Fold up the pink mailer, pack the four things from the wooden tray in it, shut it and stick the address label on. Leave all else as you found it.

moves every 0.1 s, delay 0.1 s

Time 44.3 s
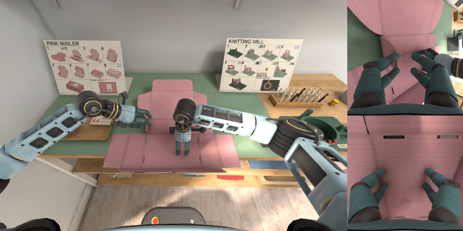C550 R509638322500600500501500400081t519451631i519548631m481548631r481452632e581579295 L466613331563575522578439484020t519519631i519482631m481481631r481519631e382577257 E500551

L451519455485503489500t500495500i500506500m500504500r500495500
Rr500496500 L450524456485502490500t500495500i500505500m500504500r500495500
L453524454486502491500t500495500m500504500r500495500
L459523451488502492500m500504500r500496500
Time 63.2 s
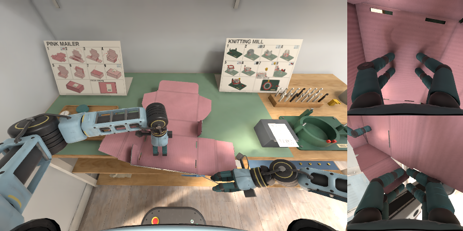C550 R541639280423564501564577500005t519490631i519510631m481510631r481491631e627556241 L486638317500600500500500600039t519527631i519473631m481471631r481529631e414575295 E500551

Rt500496502 Lt500491498i500514497m500514497r500486497
R502500501499502500500 Lt500505501i500496501m500495501r500502501
R509500499499505500500r500499500 Lt500509503i500491503
R511500498500506499500t499498500 L497508498499500500500t500511503i500487504m500488503r500509503
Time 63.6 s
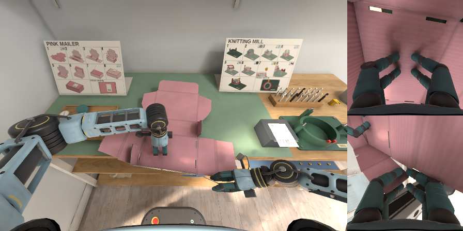C550 R542639280423564502564577498007t519486633i519510631m481510631r481489632e627555239 L487638317500600501500499600023t519520629i519481628m481481628r481521629e414575294 E500551

Rt499501500 Lt500512503i500486504m500488503r500510503
Rt499502499r500501500 Lt500512503i500485504m500488503r500511503
Rt500503499 Lt500511502i500484503m500488503
L499501500500500500500t500510501i500483502m500489502r500510502
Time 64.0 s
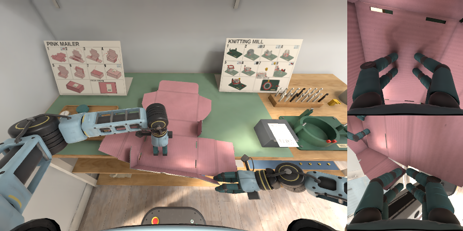C550 R544639280424564505564577496006t518487632i519510631m481510631r481490631e628553238 L486638317500600501500499600034t519527631i519477630m481475630r481526631e414575294 E500551

Rt500503499 L499501500t500509501i500483502m500489502r500509501
Lt500504501r500508501
Rt500502499 Lt500496500r500502500
Lt500493499r500496499
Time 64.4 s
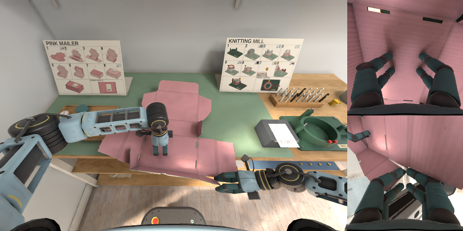C551 R544639279424564505564577496004t518490631i519510631m481510631r481490631e628553237 L487637317500600501500499600054t519535632i519465632m481468632r481534632e414574294 E500551

L498503497i500497501m500496501r500494499
R507499497500504500500 L497507496i500499500m500498500
R514499495500507500500 L495511494499500499500i500502500m500499500
R515499495500507500500 L495507493t500499500i500503500m500501500
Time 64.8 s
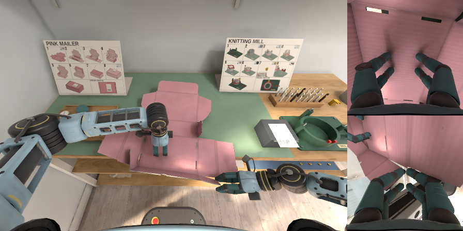C551 R546639279424564508564577494003t518490631i519510631m481510631r481490631e628551235 L487637317500600501500499600048t519529631i519465632m481469632r481529631e414575294 E500551

R510499498 L495500495t500506500i500496500m500492500r500506500
R507499503500500500500 L496498499t500511500i500490500m500487500r500510500
R507499507500497500500 L497498502500501500500i500488500m500486500r500510500
R509500509500495500500 L499498503t500505500i500494500m500495500r500506500
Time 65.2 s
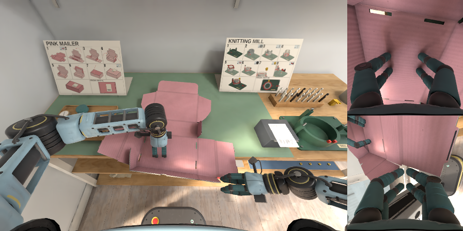C551 R550638279424564509564577493003t518491631i519510631m481510631r481490631e628549233 L486637316500600500500500600061t519537631i519460632m481460632r481536631e413575293 E500551

R509500510500495500500 L500499504i500501500m500502500r500502500
R509500511500495499500 L500499504500501500500i500504500
R509499512500495499500 L499500505
R509499512500495500500 L499500503500501500500
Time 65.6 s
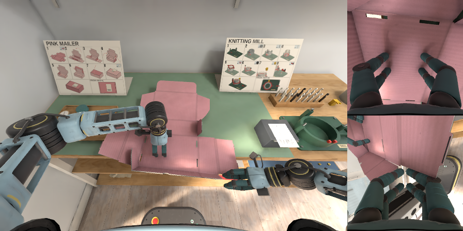C551 R553638283424564504564577496003t518491631i519510631m481510631r481490631e628550235 L486637318500600500501500600062t519538631i519461632m481461632r481538631e413574294 E500551

R509499510500496500500
R508500497501497500500
R506500481
R498499475
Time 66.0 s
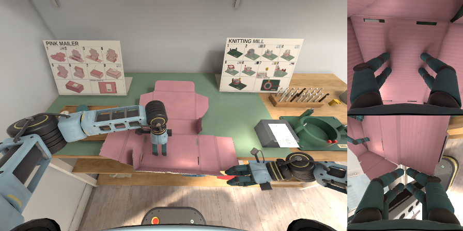C551 R556638283423564502564577499003t518491631i519510631m481510631r481490631e628550235 L486637318500600500501500600061t519538631i519461632m481461632r481538631e414574294 E500551

R487499478
R476500488 L499503499
R467501496 L499507500
R462500501 L499510500
